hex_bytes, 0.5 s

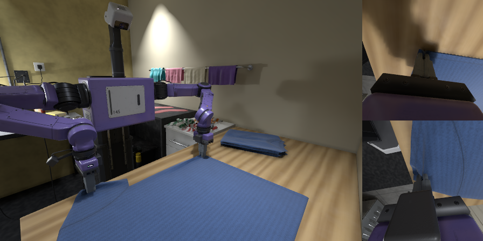R -323 386 504, 0 100 0, 70 0 -72, 4. L 114 393 786, 0 100 1, 70 0 -72, 5. Base. Camera 1230, 0 26 97, 100 -1 0

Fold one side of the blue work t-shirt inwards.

7FB99B5357DD8017FFF718098986A58377FD801FFF800800800
